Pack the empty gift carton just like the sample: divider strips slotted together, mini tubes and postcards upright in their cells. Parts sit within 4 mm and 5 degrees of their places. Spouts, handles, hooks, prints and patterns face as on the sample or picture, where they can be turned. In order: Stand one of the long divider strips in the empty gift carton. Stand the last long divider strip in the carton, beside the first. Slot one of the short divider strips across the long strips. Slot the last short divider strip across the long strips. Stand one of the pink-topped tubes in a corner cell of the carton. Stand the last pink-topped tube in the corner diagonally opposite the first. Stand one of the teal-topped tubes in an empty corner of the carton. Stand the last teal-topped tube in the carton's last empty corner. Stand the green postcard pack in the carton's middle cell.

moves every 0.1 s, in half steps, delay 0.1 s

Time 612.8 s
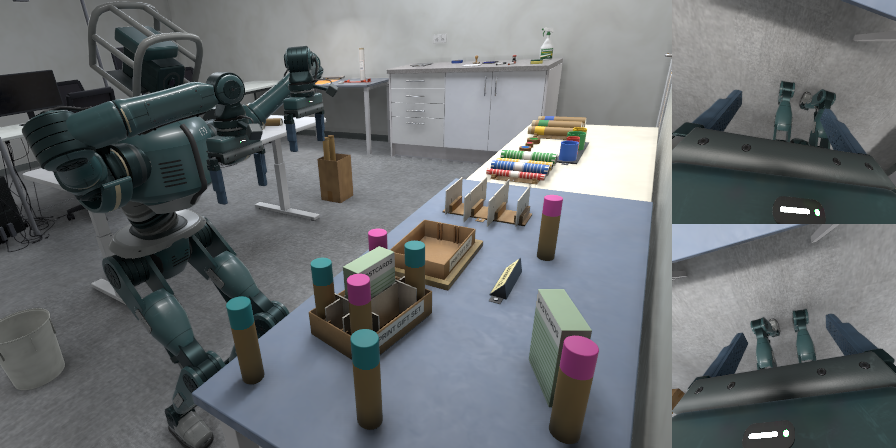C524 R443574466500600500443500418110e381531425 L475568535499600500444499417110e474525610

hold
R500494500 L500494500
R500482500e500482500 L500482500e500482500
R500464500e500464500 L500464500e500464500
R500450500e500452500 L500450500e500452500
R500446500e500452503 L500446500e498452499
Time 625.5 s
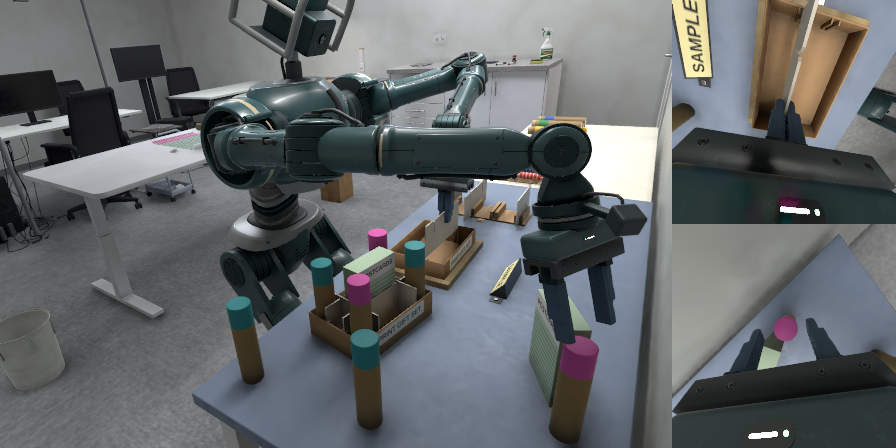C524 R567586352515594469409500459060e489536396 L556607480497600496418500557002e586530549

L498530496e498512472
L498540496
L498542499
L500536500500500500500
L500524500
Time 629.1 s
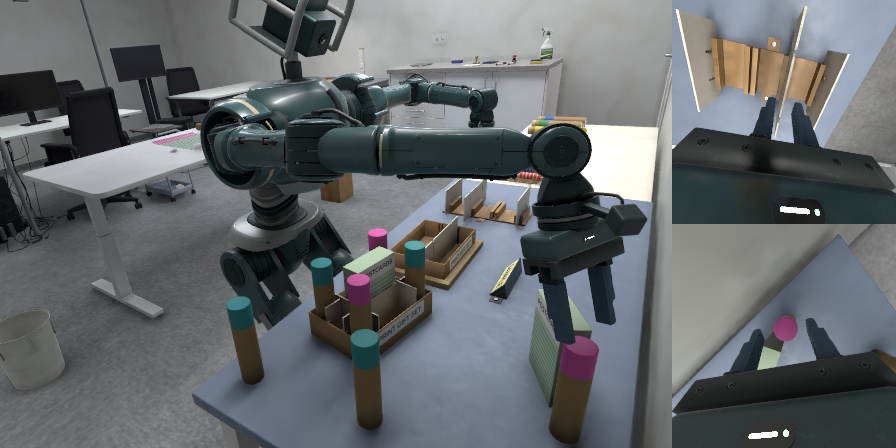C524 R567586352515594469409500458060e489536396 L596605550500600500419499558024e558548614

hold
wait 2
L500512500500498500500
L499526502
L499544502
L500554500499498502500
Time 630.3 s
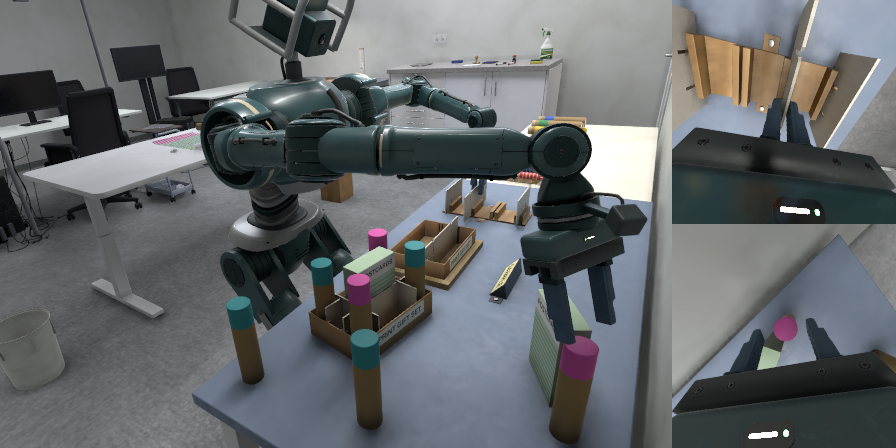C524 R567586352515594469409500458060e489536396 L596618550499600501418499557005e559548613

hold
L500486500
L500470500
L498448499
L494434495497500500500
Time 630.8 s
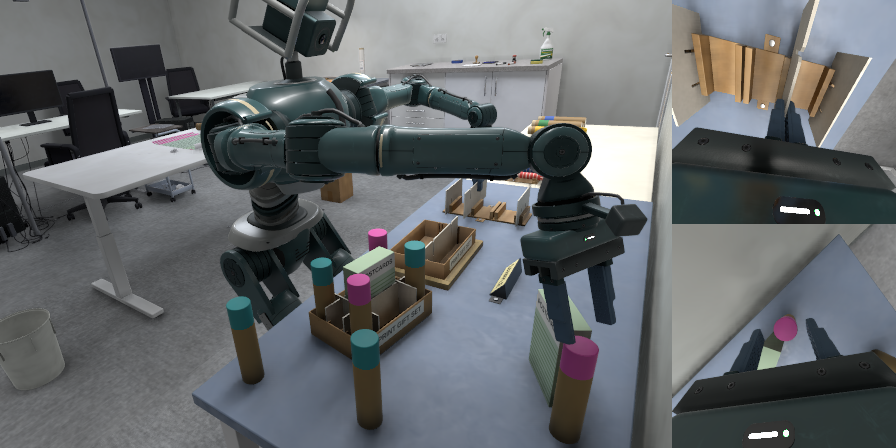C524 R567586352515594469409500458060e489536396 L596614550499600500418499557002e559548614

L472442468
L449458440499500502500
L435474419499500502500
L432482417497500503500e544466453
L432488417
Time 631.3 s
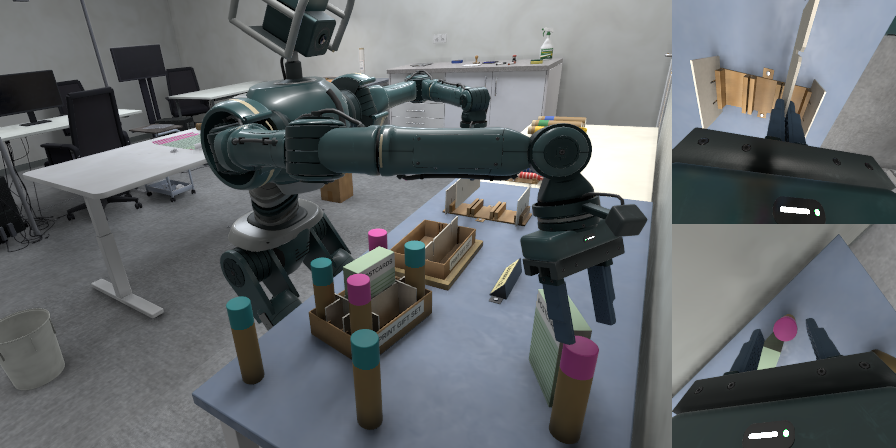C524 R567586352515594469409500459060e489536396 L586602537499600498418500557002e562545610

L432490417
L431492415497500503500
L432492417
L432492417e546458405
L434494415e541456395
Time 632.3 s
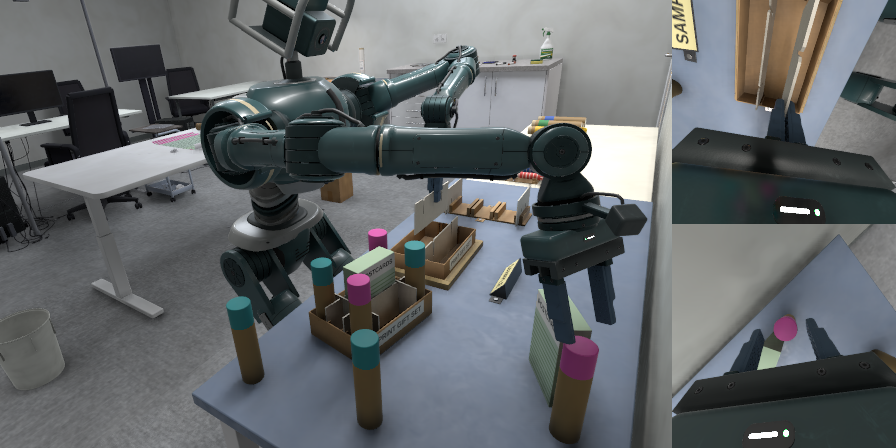C524 R567586352515594469409500459060e489536396 L551599492497600495418500557002e584526563

L478514470
L494510489
L500506497497500500500
hold
hold
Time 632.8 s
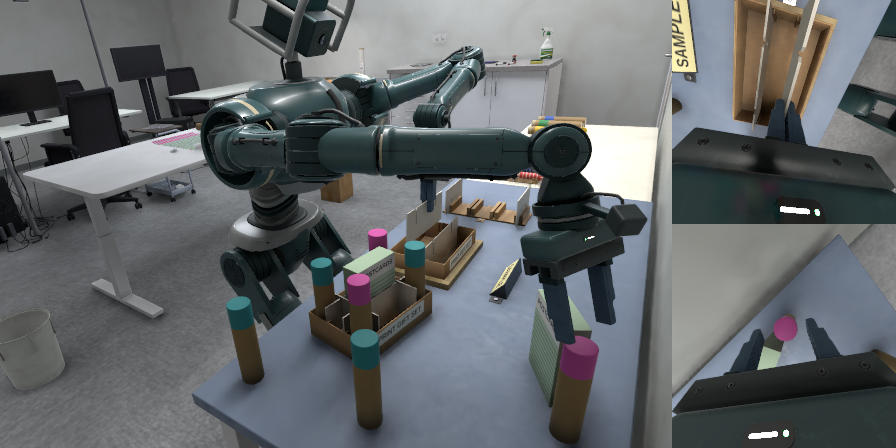C524 R567586352515594469409500458060e489536396 L547602486496600493418501557002e585527552

hold
hold
L500500500
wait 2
L499508502502500501500
L497516500
L497520500
L500516500
L502512501
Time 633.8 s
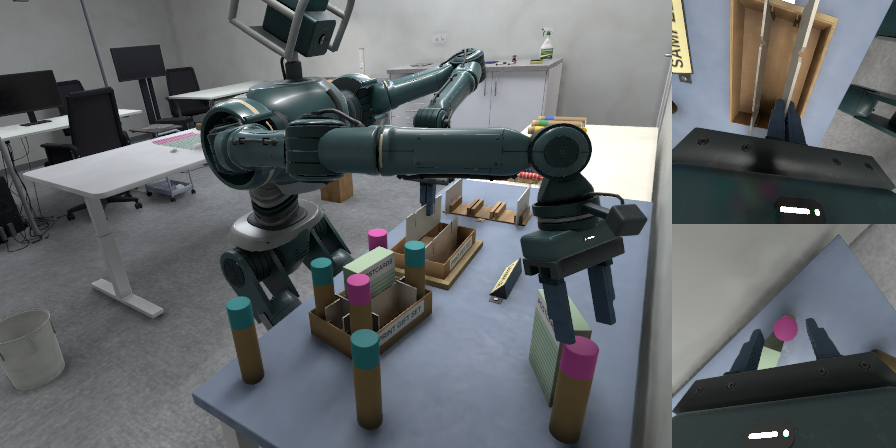C524 R567586352515594469409500458060e489536396 L546605486495600494418500557002e585528551

L503506503
L503504503501500498500
L502504504
L500508500505500497500
L498512499508500494500
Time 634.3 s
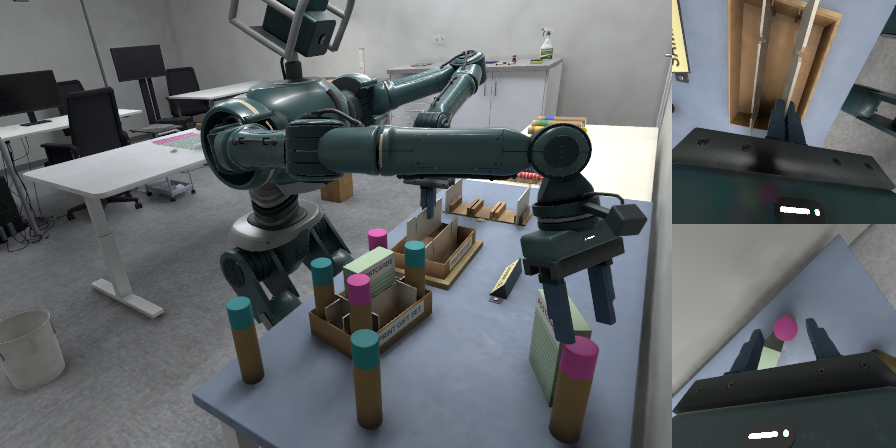C524 R567586352515594469409500458060e489536396 L547607487496600495418500557002e586529551

L498522496508500494500
L498530496505500497500
L500538497
L498542499
L498536499
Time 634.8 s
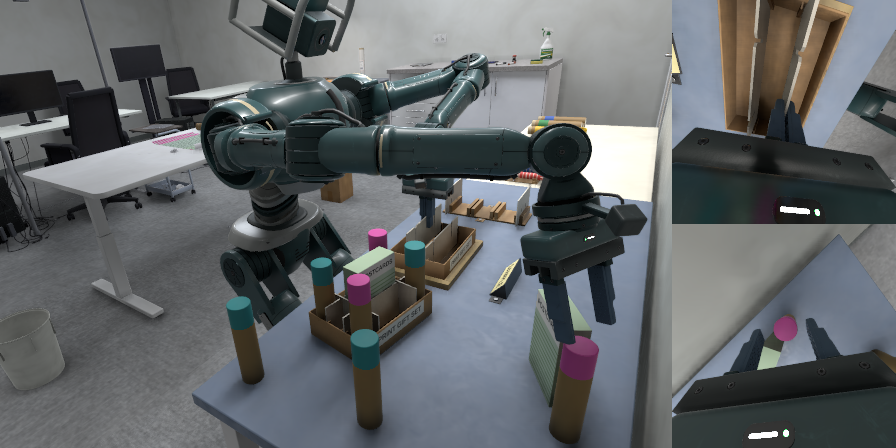C524 R567586352515594469409500458060e489536396 L546613486499600500418499557002e586531544

L500524500
L500512500e500500494
hold
hold
hold
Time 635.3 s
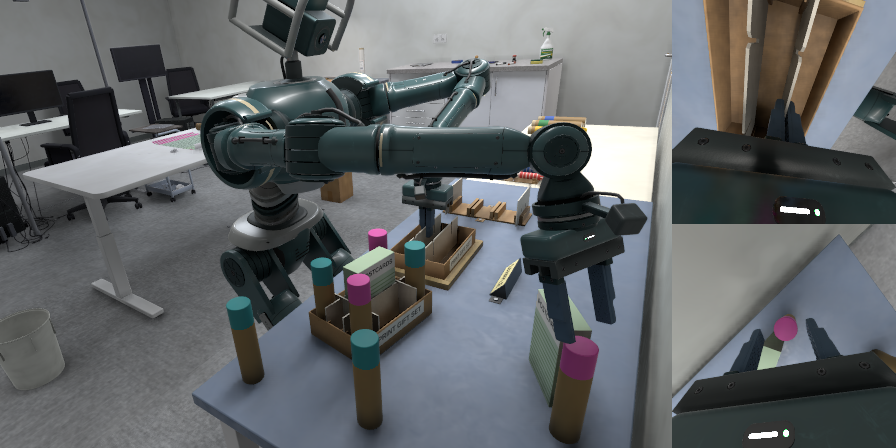C524 R567585352515594469409500458060e489536396 L546619486499600500418500557002e586534543

L500502500500500500514
hold
hold
hold
L500496500
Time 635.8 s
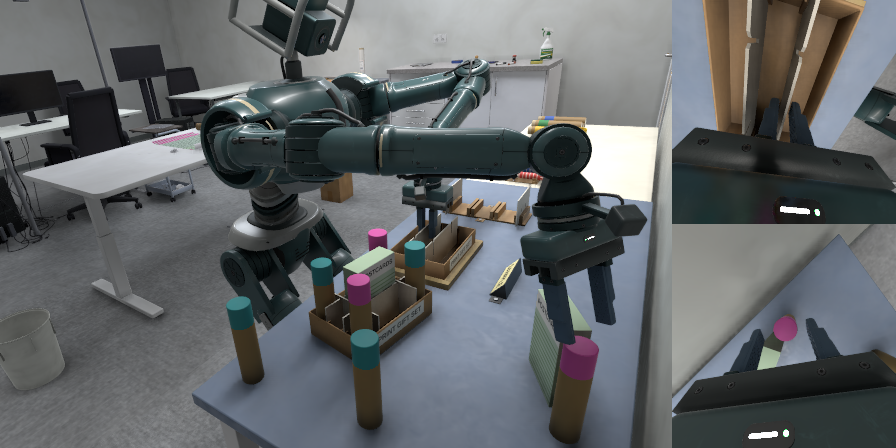C524 R567586352515594469409500458060e489536396 L546619486499600500418500557016e586534543

L500484500
L500470500500498500500
L500456500501492498500
L499448502501486498500
L499454502500476500500
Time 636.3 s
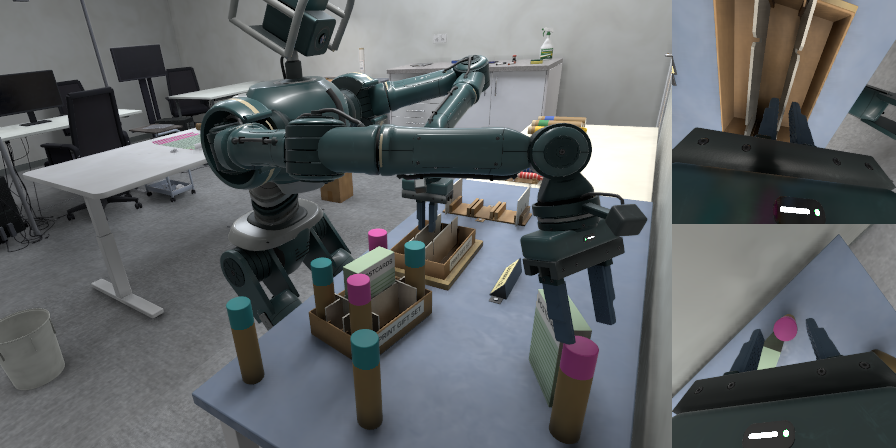C524 R567586352515594469409500459060e489536396 L546613486500600500417500556016e586531544

L500466500500466500508
L502480501500462500500
L502490504500462500500e496486507
L503494508500460500500
L506492511500460500500
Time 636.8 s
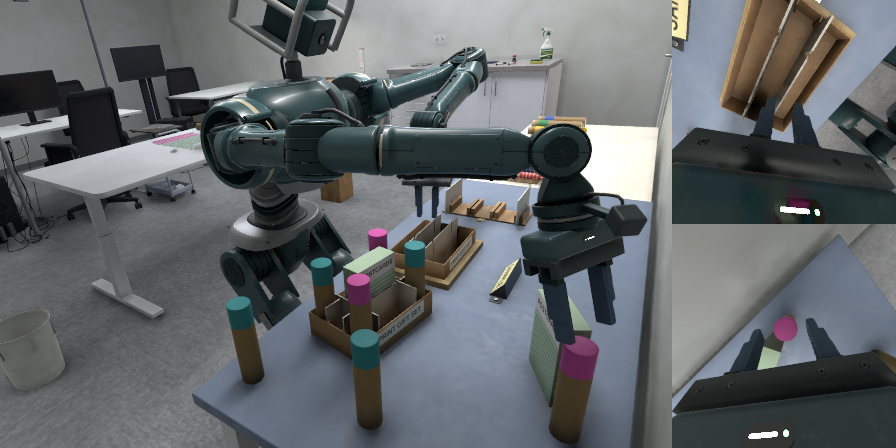C524 R567586352515594469409500459060e489536396 L546605486500600500405500530024e585526546

L508492515500462500500
L508494518498462499500
L510496522500460500500
L511496523500460500500
L514496526500462500500
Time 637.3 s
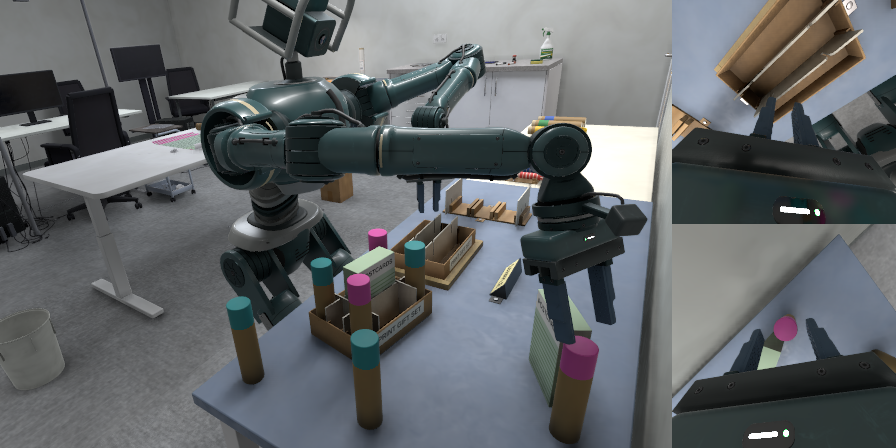C524 R567586352515594469409500458060e489536396 L548604491500600500400500494024e585525552

L515496529500462500500
L516498533500462500500
L518498537500462500500e495496549
L520498541500462500500
L521498543500460500500
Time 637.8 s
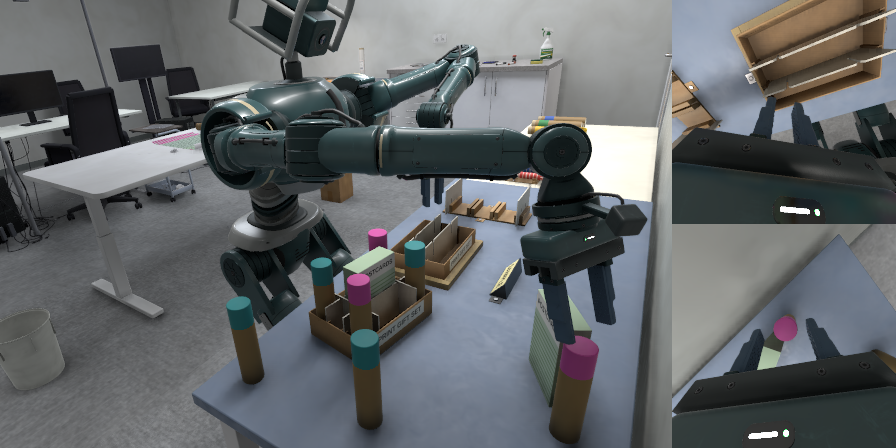C524 R567586352515594469409500458060e489536396 L552603499500600500408500460024e584525563

L523500547500462500500
L524500548501462498500
L525500551500462500500
L525500551500462500500
L521502545500462500500
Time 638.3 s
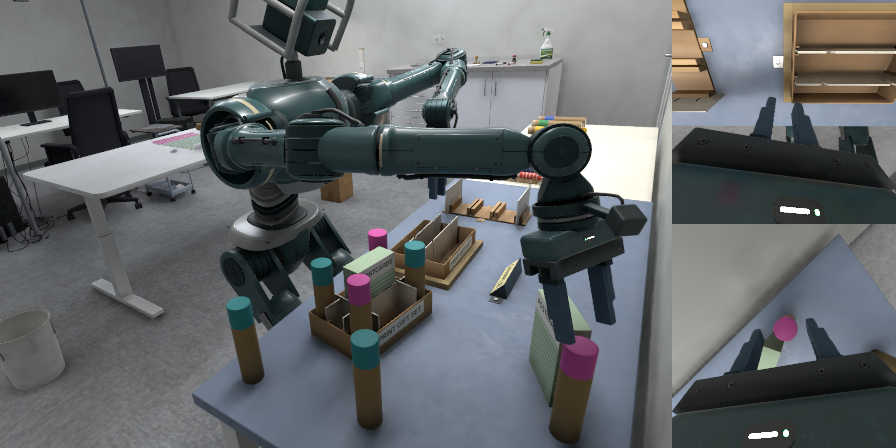C524 R567586352515594469409500458060e489536396 L558602511500600500428500431024e580529581

L520502538501462498500
L518500534500462500500
L516500533500460500500
L516500533500460500500
L516502533501462498500
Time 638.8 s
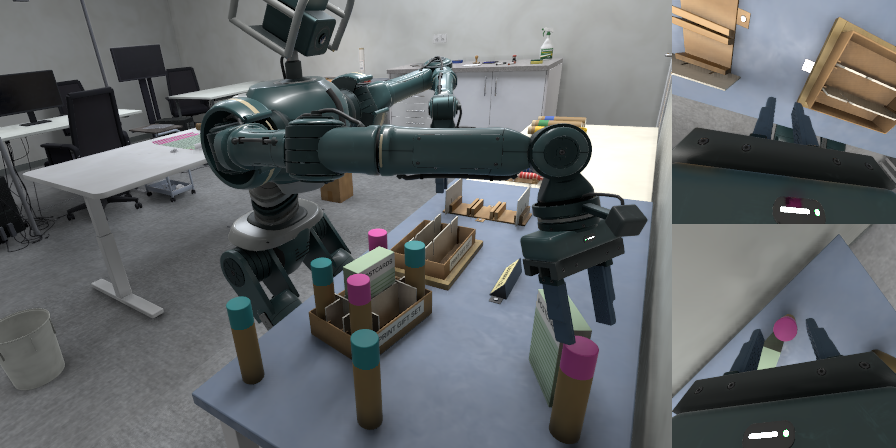C524 R567586352515594469409500458060e489536396 L563603522500600500457500410024e574535595

L518502537500462500500
L520502541500464500500
L526502547500462500500
L529502552500462500500
L528500553500462500500
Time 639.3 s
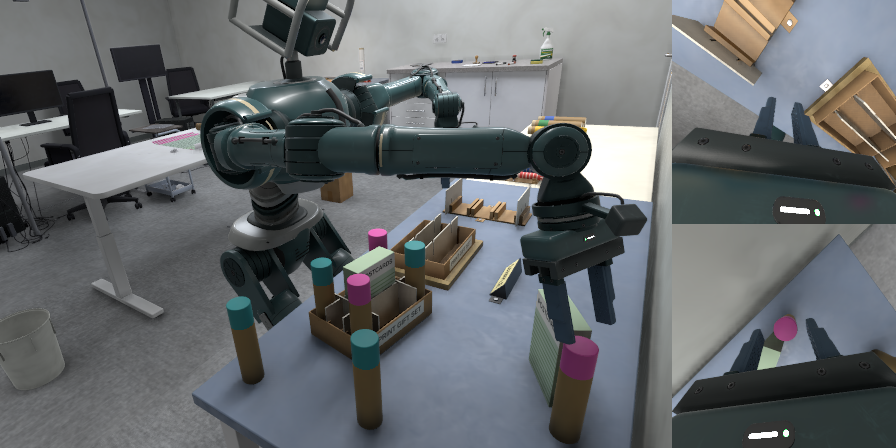C524 R567586352515594469409500458060e489536396 L568603533500600500490500400024e565542607

L526502552500462500500
L524502548500460500500
L521502543500462500500
L520502538500462500500
L519504536500462500500
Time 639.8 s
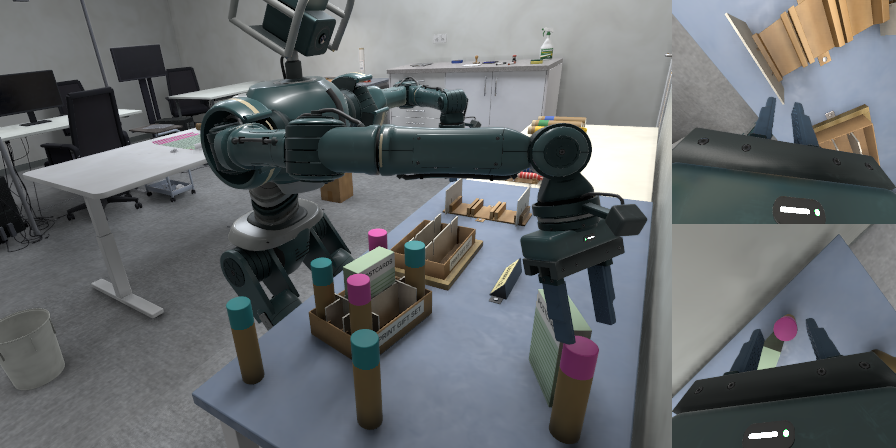C524 R567586352515594469409500458060e489536396 L575604546500600500525500403024e553551618

L518502531501462498500
L516502527501460498500
L511502523500460500500e481514510
L510504522499462502500e482514508
L510502516500462500500e489514504
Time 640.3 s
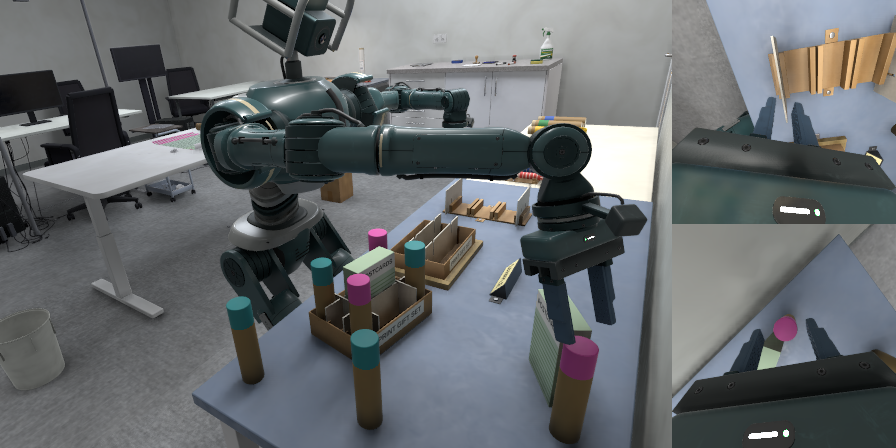C524 R567586352515594469409500458060e489536396 L579604554500600500558500418024e546555621

L507502514500462500500
L506502508500466500500
L502502507500474500500
L503500503500484500500
L500502500
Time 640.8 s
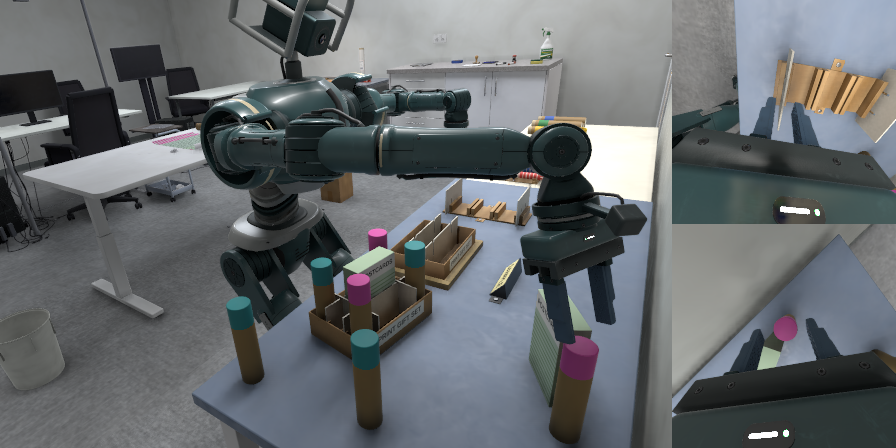C524 R567586352515594469409500458060e489536396 L581605558500600500580500440024e544557622

hold
L500502500
hold
hold
L498510499
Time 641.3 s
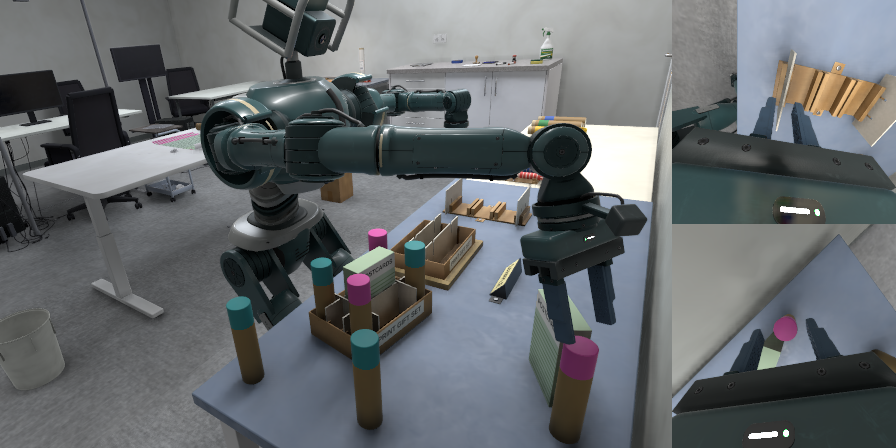C524 R567586352515594469409500458060e489536396 L581605558500600500582500442024e544557622

L500524497
L500542497
L500554497500498503500
L500546497
L500532500
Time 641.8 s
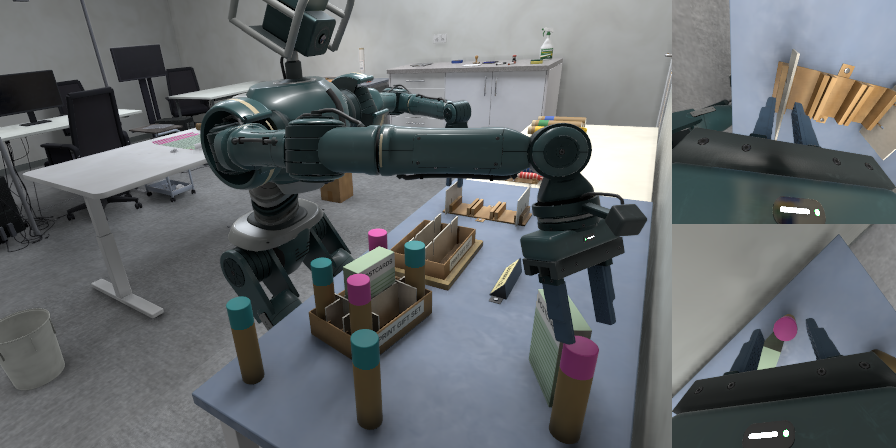C524 R567586352515594469409500459060e489536396 L581615557499600501582501443024e544556622

L499516502
hold
hold
L500500500500500500476
hold
L501502498
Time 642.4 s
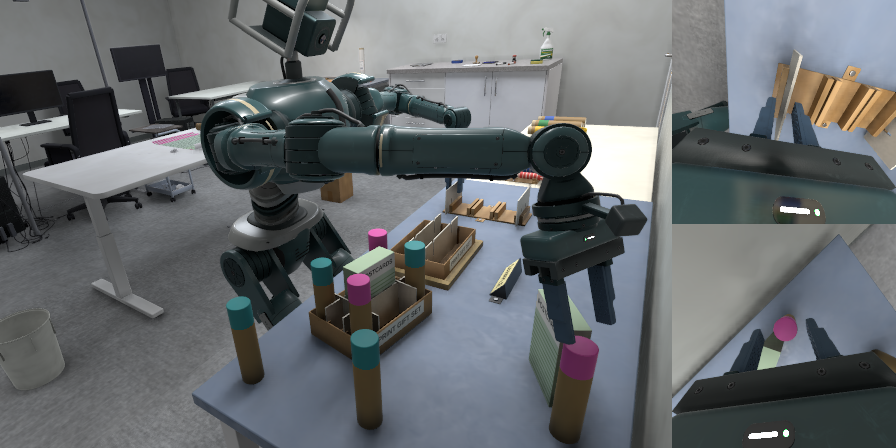C524 R567586352515594469409500459060e489536396 L580618557499600500582501443023e544555622

hold
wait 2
L500500500
hold
hold
L500486500
